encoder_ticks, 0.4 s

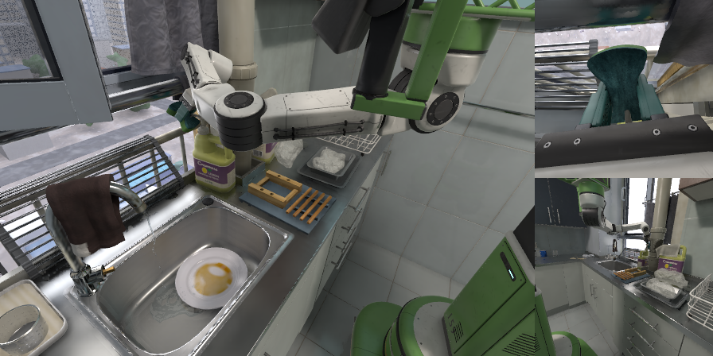R joints -32 81 79 85 -52 -72 134, 997 -120 423, 64 -7 -77, -11 -99 0, 36. Torso joints 468. Base. Camera 463 623 780, 24 -79 -57, -94 -32 6
1681,2975,2942,3012,1454,1233,3570,36,468,0,0,2048

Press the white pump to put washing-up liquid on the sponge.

1681,2975,2942,3012,1454,1233,3570,34,468,0,0,2048
